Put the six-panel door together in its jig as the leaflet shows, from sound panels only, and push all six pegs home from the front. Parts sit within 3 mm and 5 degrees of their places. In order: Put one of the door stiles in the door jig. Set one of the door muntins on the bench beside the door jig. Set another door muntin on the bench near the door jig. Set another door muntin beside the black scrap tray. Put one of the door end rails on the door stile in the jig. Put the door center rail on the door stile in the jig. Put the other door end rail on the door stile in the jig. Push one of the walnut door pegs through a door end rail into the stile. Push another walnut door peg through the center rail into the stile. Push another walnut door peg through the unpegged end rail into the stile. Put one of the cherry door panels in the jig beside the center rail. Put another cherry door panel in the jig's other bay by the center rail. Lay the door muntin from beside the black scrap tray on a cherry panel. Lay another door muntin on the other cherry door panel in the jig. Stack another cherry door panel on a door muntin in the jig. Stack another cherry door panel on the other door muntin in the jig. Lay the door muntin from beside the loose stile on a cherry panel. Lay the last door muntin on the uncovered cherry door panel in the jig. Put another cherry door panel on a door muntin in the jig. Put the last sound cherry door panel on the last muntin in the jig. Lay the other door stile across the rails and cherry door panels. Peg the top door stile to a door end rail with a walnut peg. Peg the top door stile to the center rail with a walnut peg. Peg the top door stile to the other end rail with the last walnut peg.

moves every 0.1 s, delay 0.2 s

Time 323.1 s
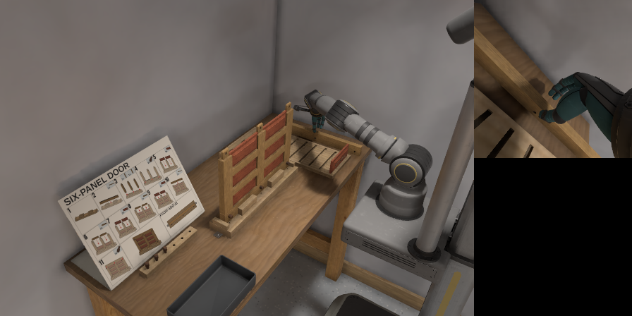C535 R594731641500600500556500583034t512516605i517562605m504563605e590663543

R501507500
R501514500
R502520500
R501520500
R501515500
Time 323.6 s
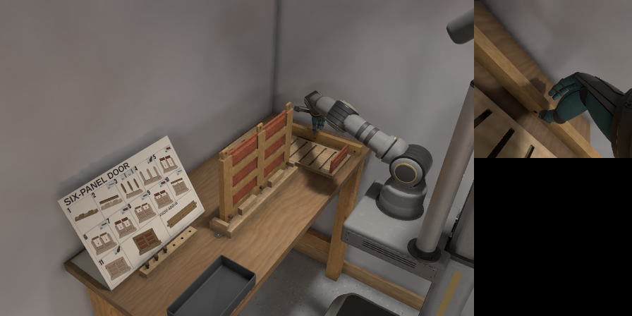C535 R594733641500600500556500583034t512516605i517562605m504563605e590663543

R500508500
hold
hold
hold
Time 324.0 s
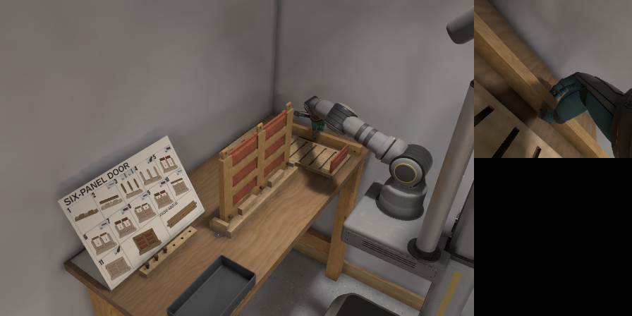C535 R594738641500600500556500583034t512516605i517562605m504563605e590666543

Rt501508500i500493500m500494500
Rt501510500i501493501m500491500
Rt501509500i500492500
hold
Rt501507499i500497500
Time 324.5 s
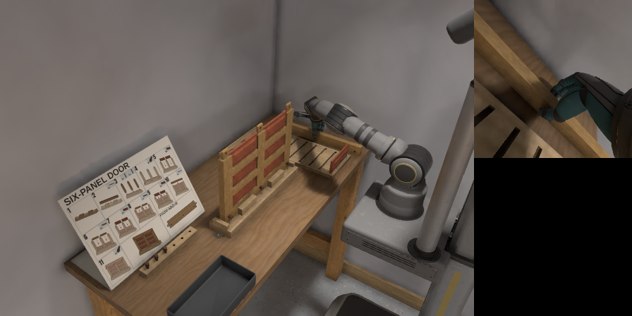C535 R594738641500600500556500583024t513521605i517558605m504558605e590666544

Rt501509499i500496500m500497500
Rt501512498i500494500m499496500
Rt501514497i500492499m499494499
Ri500491497m499493498
Rt501512496i500492497m500493497
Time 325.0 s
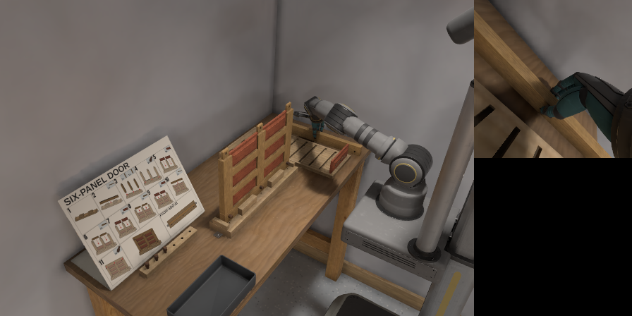C535 R594738641500600500555500583018t513524605i518555606m503555606e590666543

Rt500512496i500495498m501493496
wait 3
R500492500
R500484500
R500474500
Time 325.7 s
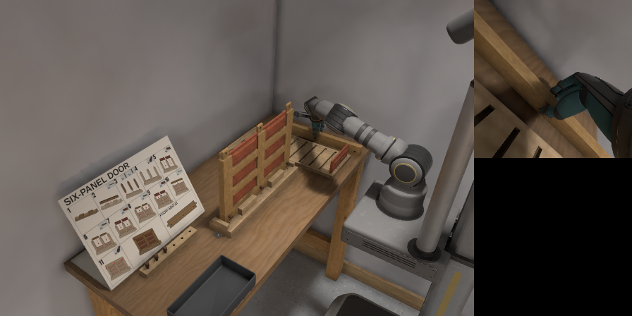C535 R594738641500600500556500583017t513524605i518554606m503553605e590666544

R500468500
R500468500
R500473500
R500482500
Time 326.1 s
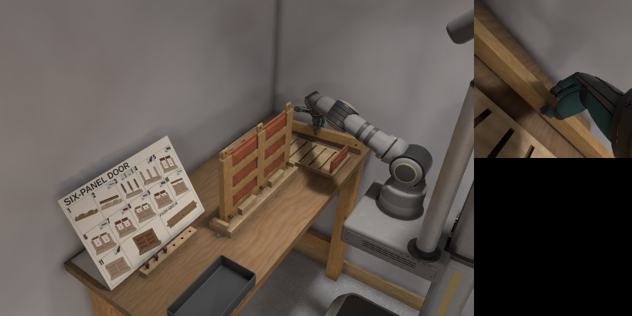C535 R594732641500600500556500583017t513524605i518554606m503553605e590663543

hold
hold
hold
hold
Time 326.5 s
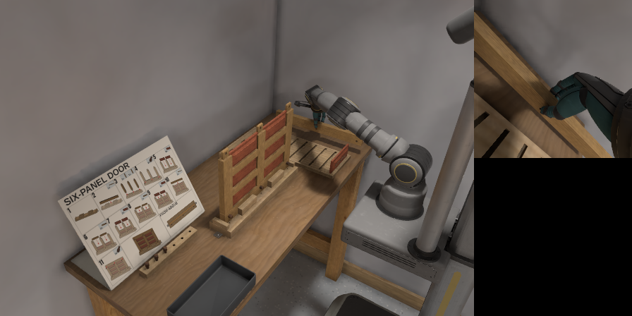C535 R594726641500600500556500583017t513524605i518554606m503553605e591660542

hold
hold
R501499500
hold
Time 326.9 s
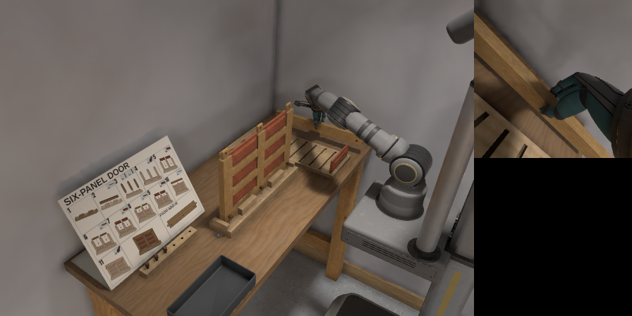C535 R594726641500600500556500583017t513524605i518554606m503553605e591660542

R501499499
hold
hold
hold
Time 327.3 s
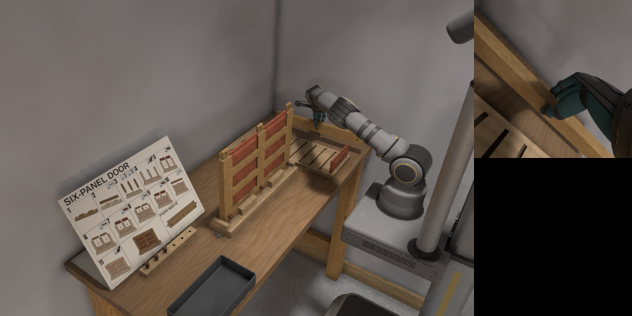C535 R594726641500600500556500583017t513524605i518554606m503553605e591660542

R496492494
R491483486
R484471476500496500500
R479461469500491500500
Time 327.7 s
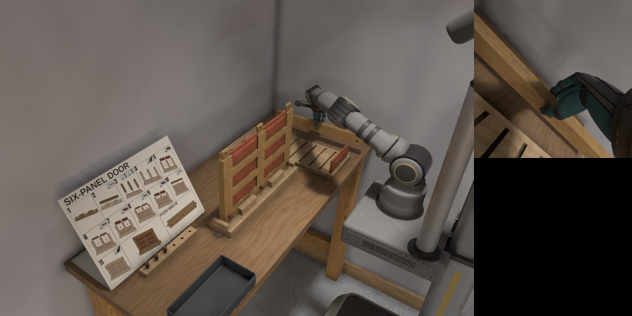C535 R594726641500600500556500583017t513524605i518554606m503553605e591659541

R474453464499486500500e497461460
R471448461499482500500
R469446459499480500500
R469445460499478500500
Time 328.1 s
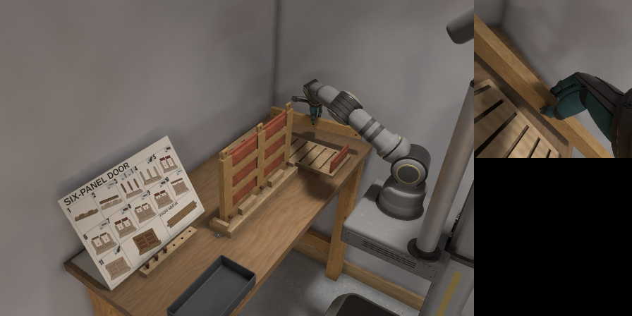C535 R587713631500600501547500588017t513524605i518554606m503553605e589650532

R468444460499477501500
R467443461499476501500
R466443462499476501500
R466443462499475500500
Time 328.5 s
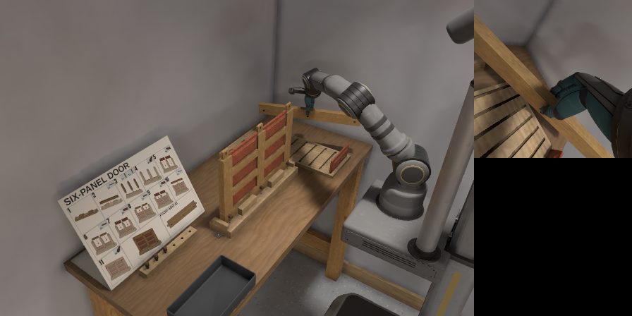C535 R577697619499600500526500597017t513524605i518554606m503553605e592637519

R465444462499474500500
R465445462499474501500
R464447461499474501500
R463448460499474501500
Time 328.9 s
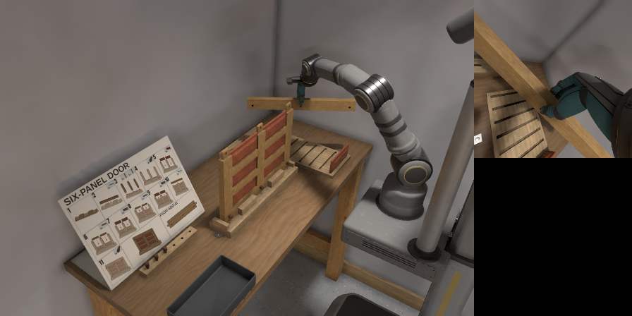C535 R566679607499600499499501600017t513524605i518554606m503553605e601627511

R462451457499474501500
R461455454499474501500
R460460450499474501500
R460466446499474501500
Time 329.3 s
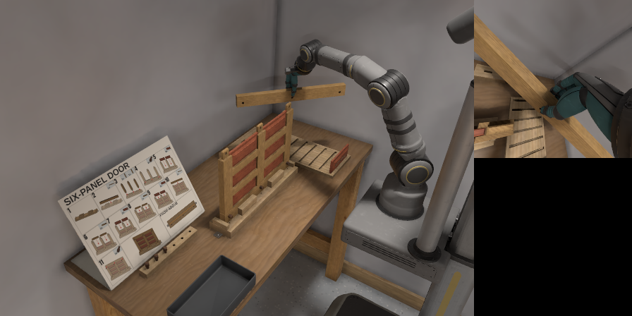C535 R554664594498600498472501596017t513524605i518554606m503553605e609622507

R461472443499475501500
R462479440499475501500
R464486437499476501500
R465492435499477501500
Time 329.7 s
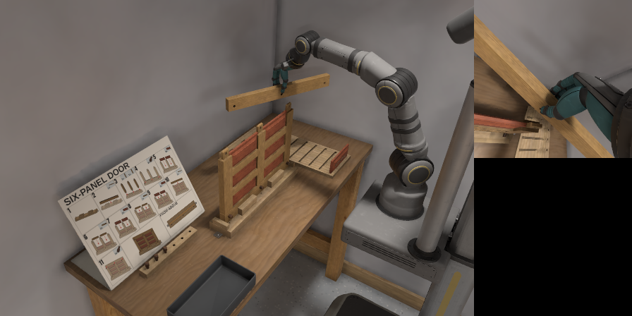C535 R543655580498600497449502586017t513524605i518554606m503553605e613620505

R467498433499478501500
R470502434499479501500
R475505440499481501500
R480507448499485501500
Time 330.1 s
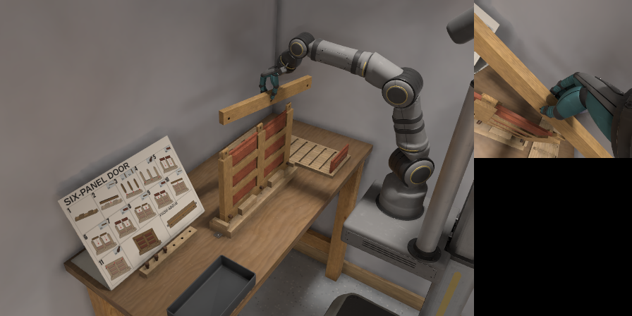C535 R531652560498600496429501571017t513524605i518554606m503553605e616619502

R486508462500489500500
R491509476500493500500
R496506488
hold
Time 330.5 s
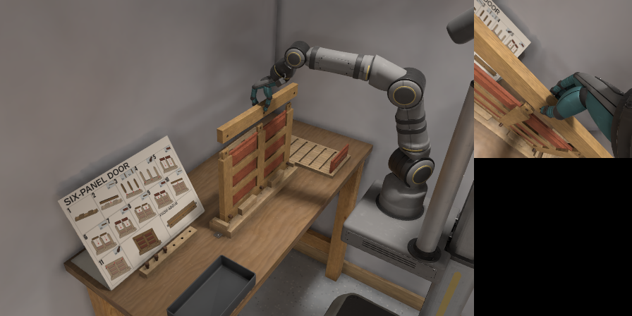C535 R523654542498600496417501556017t513524605i518554606m503553605e618618500

hold
R500499500
hold
hold
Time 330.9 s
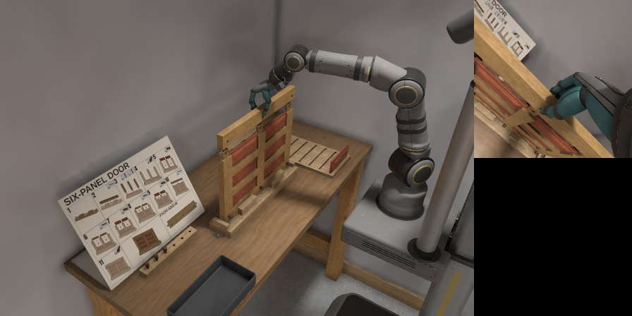C535 R523656540499600495416501554017t513524605i518554606m503553605e619618500

hold
hold
R501499502
hold
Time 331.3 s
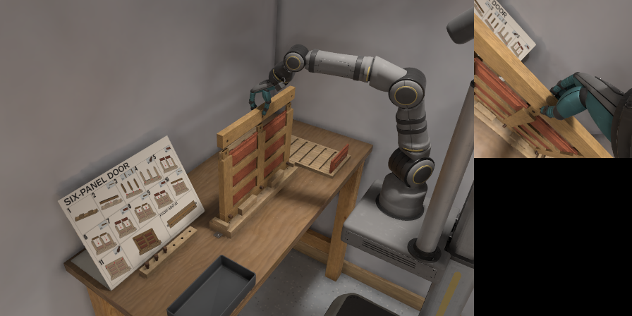C535 R523656539498600495416501554017t513524605i518554606m503553605e619618500

hold
hold
hold
R500501501
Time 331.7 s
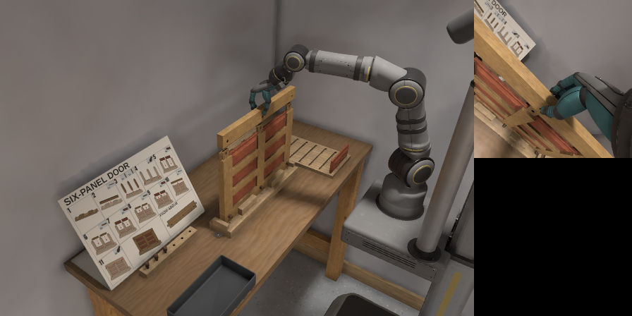C535 R523656540498600495416501554017t513524605i518554606m503553605e619618500

R500504502500500499500
R500507502
R500508501
hold
hold
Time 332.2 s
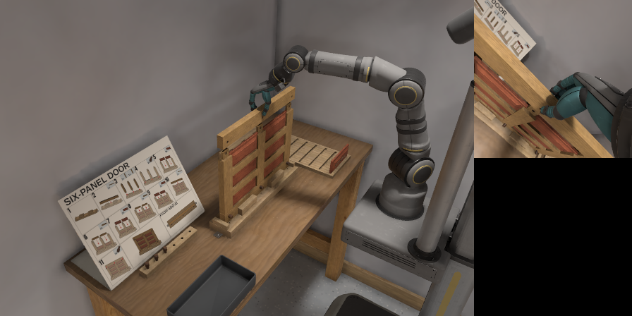C535 R523657540499600495416502554017t513524605i518554606m503553605e618618500

R501500501
hold
hold
R500501501
R500503501
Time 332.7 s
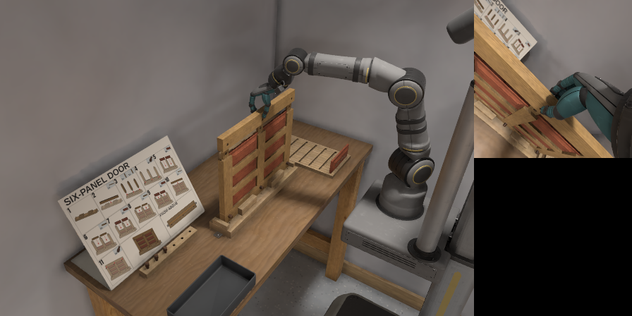C535 R523659540499600495416502554017t513524605i518554606m503553605e619618500

R500505501
R501506501
R501507501
R501507500
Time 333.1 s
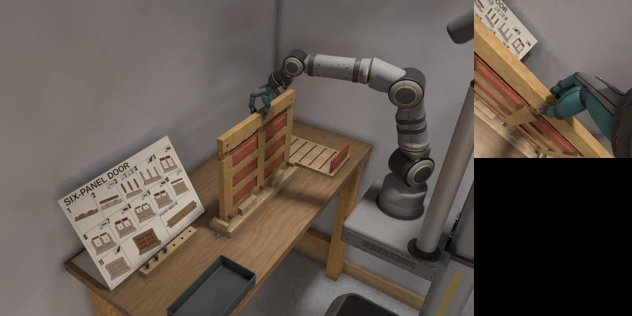C535 R523659540499600495416502554017t513524605i518554606m503553605e619618500

R500507500
R500506500
R500504501
R501502501
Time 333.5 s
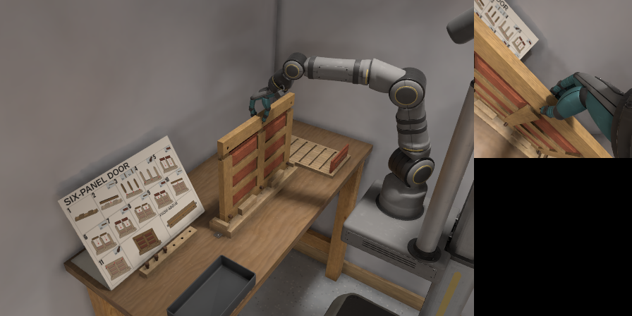C535 R523662540499600495416502554017t513524605i518554606m503553605e619618500

hold
hold
hold
R500503501
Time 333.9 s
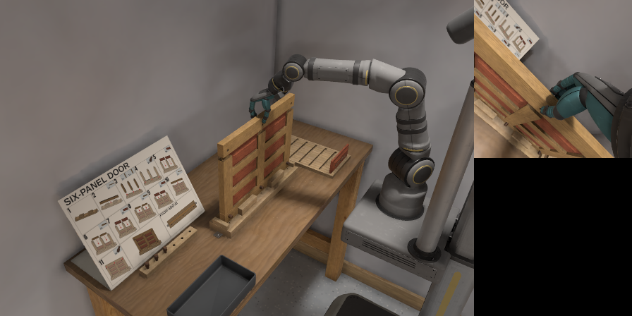C535 R523663540499600495416502554017t513524605i518554606m503553605e619618500

R500507501e499500496
R500510501e499500496
R500510501e500500497
R501507501e501500499
Re501500500
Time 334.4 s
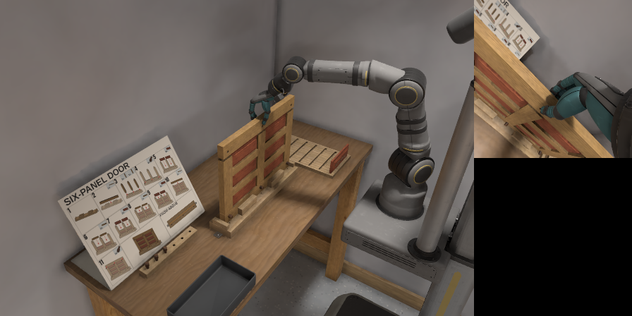C535 R523665540499600495416502554017t513524605i518554606m503553605e619618499

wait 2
Rt499502500i500499500m500500501
R500498501t500501500m500500501
R500491501t500499500i500501500m500501500
R500484501i500501500
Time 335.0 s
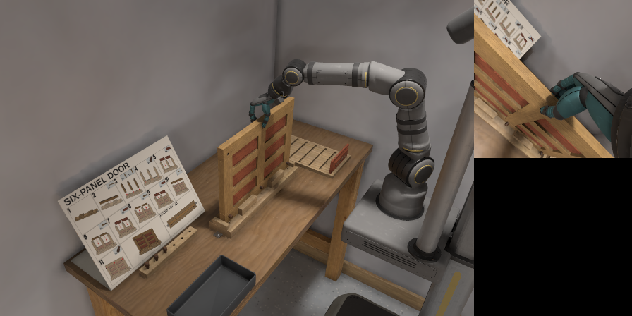C535 R523667540499600495416502554017t513524605i518554606m503553605e619618499

R499479502t500499500i500502500m500501499
R499478504t500498500i500503500m500502500
R497479506t500494500i500505500m500506500
R496481508t500492499i500507499m500508500
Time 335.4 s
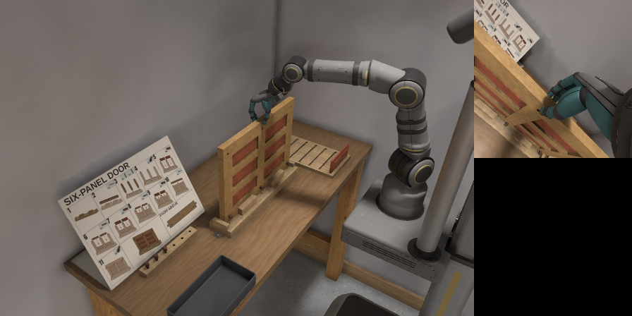C535 R523664540499600495416502554021t513522605i518556606m503555605e619618499

R497486507t500494499
R498492505
Ri499501500
hold
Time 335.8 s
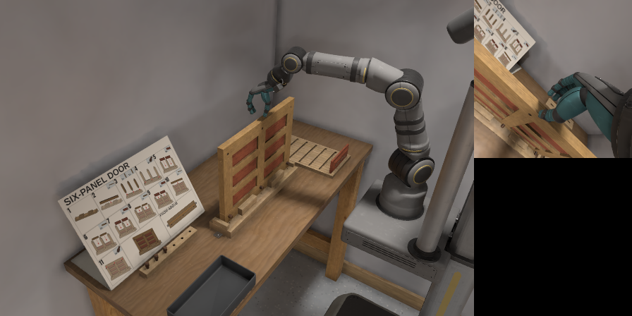C535 R522658541499600495416502555032t513516605i518561606m503561605e616619499

Rt499500500
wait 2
Rt500498501i500504501m501497498
Rt500490501i498512501m501486490
Rt500482500i497517500m501475473
Rt501479499i496521498m501478465
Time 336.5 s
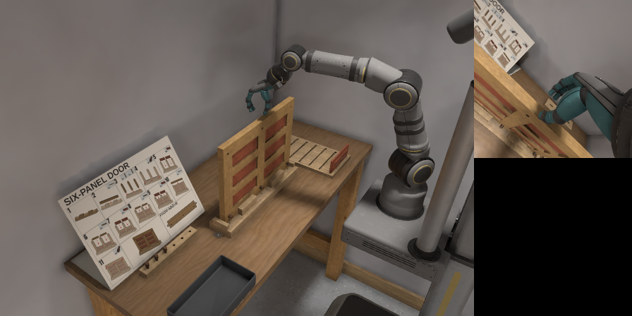C535 R521657542499600495416502554036t512514604i517564605m503563605e616619499

Rt501483498m501487471
Rt500490498m501496482
Ri499502499
Rm500500496
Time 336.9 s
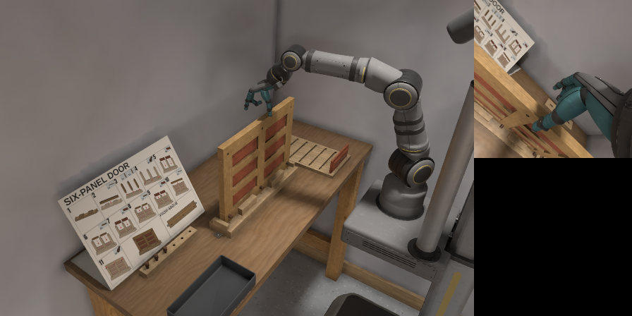C535 R521657542499600495416502554056t513493604i514587605m504537571e616619499

hold
B500504500
B499513500
B498523500
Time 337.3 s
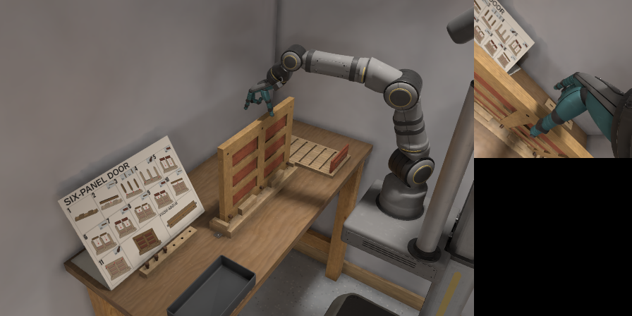C535 R521657542499600495416502554059t513489603i513586605m505536563e616619499

B497532500
B496540500
B496547500
B495554500
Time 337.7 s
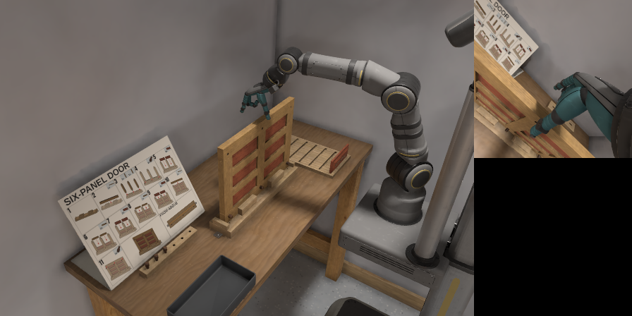C535 R517657535499600495416502554059t513489603i513586605m505537563e611619492

B495560500
B494565500
B494568501
B493570501
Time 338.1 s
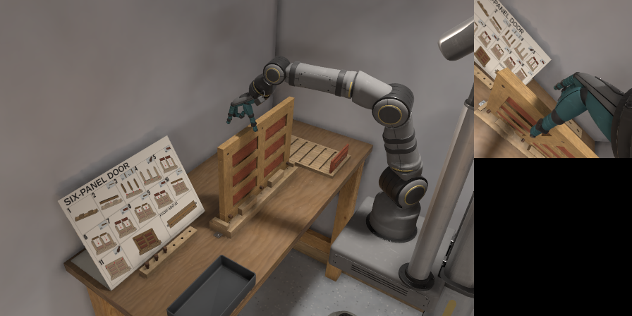C535 R506657516499600495416502554059t513489603i513586605m505537563e600619473

B494571500
B494570500
B494569500
B494566500
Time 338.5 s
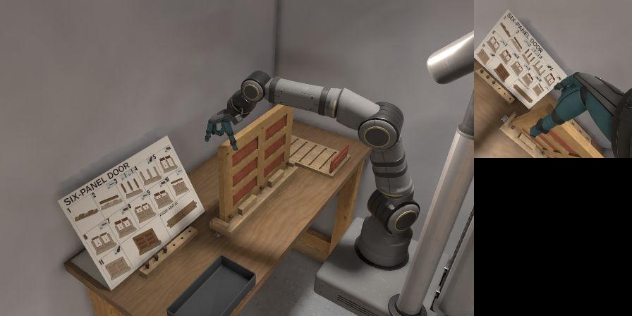C535 R490657490499600495416502554059t513489603i513586605m505537563e584619447

B495561500
B495556500
B495550500
B496542500
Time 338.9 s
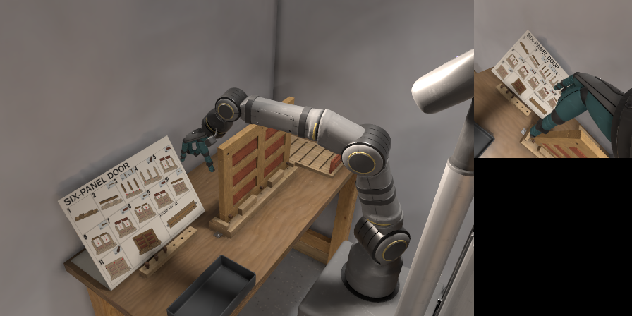C535 R475657465499600496416502554059t513489603i513586605m505537563e570619423

B497533500
B498525500
B499516500
hold
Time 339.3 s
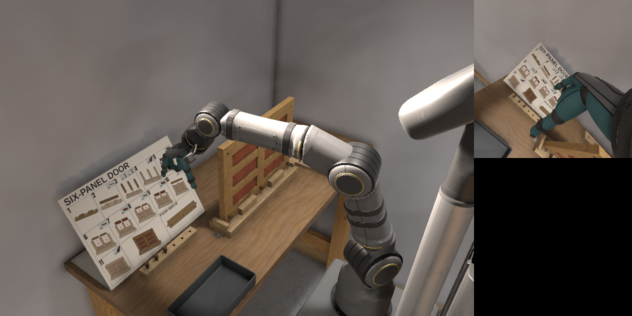C535 R466657449499600496416502554059t513489603i513586605m505537563e560619407

hold
hold
B500500500
hold
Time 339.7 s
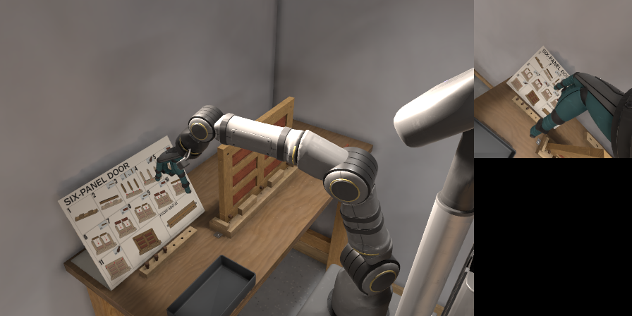C535 R464657446499600495416502554059t513489603i513586605m505537563e558619404

hold
hold
hold
R498508504502500499500t500506501i500498500
R495519507504500498500t500511501i500492500
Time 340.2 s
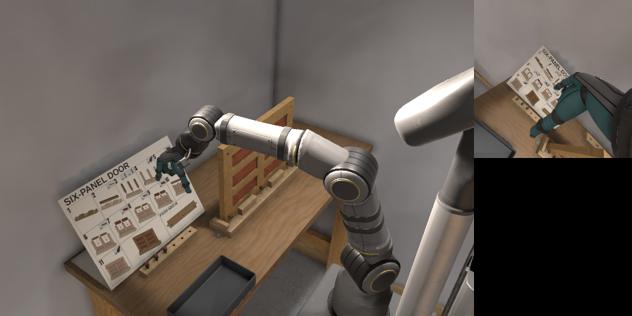C535 R464657446499600495416502554059t513489603i513586605m505537563e558619404

R492533512507501495500t500516501i500488500
R489544515509501494500t500513500
R487553518512501492500t500512500i500491499
R485559520515501491500t500513500i500489500
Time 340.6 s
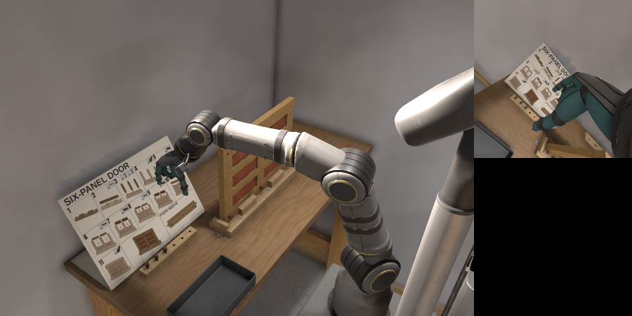C535 R463661448501600499416502555045t513499604i513577606m505537563e556620403

R485563521516501490500t500513500i500487500
R484565522517501489500t500511500i500488500
R484566522518501489500t500508500i500495500
R484566522518501489500t500502500i500495500
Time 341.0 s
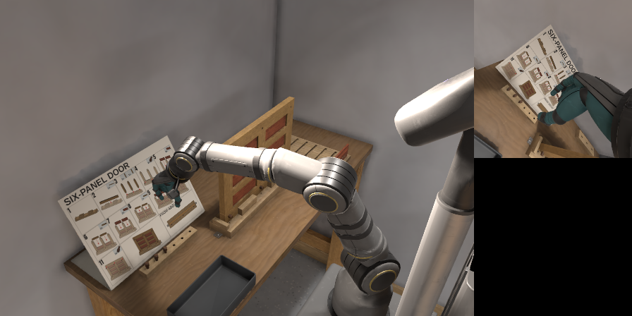C535 R459678454511599513417502556024t513514605i513565605m505537563e547624401

R484566521518501489500t500503500
R484566521518501489500t500502499i500496499
R484566521517501489500t500501500i500498500
R485565520517501490500t500503499i500497499
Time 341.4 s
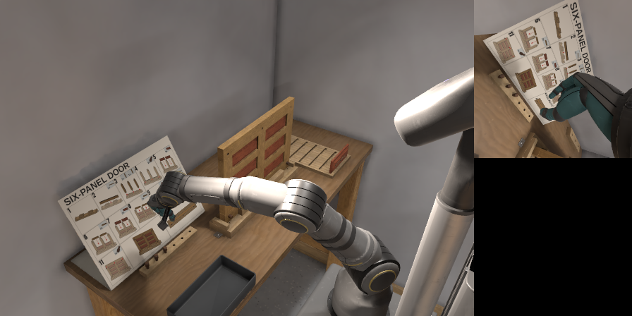C535 R454699461524592530418502558014t513521605i513558605m505536562e533635397

R487562517515501491500t500507499i500493499m500500498
R490556513512501493500t500501500i500499500m501500500
R494545508508500495500t500504499i500496499m500500499
R497534504505500497500t500496501i500504501m500500501
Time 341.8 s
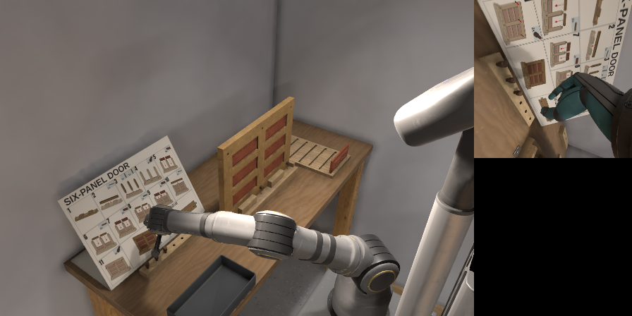C535 R450716467534583544419502559010t513523604i513555605m505536562e520653395

R500521502
hold
hold
hold
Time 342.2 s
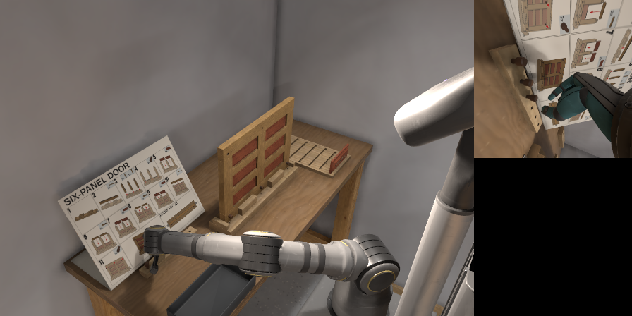C535 R448731470539577551420501560009t513524604i513554605m505536562e516664395

R500500501
hold
hold
R499505499500500501500
R498510498500499501500
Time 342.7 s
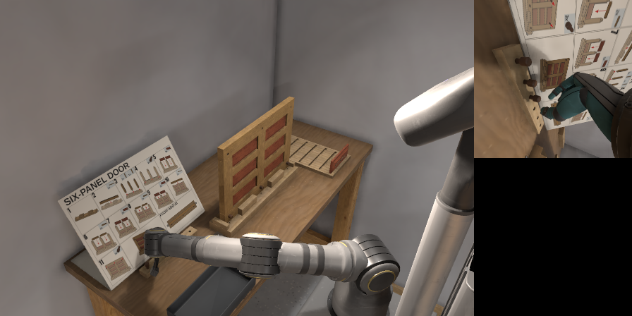C535 R448732470539576551420501559011t513522605i513556605m505536562e515665395

R498514497
R499514498
R500510500
R501506500
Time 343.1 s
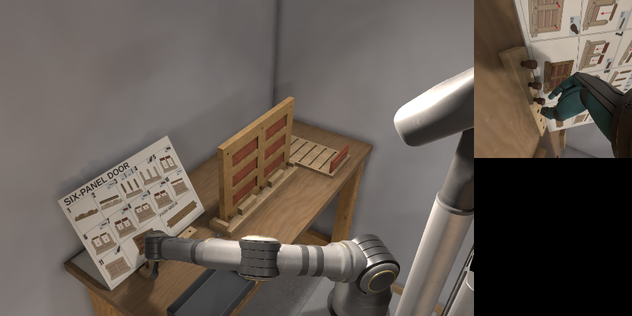C535 R447735469538577552419500559011t513522605i513556605m505536562e515667395

hold
R501501501
hold
hold
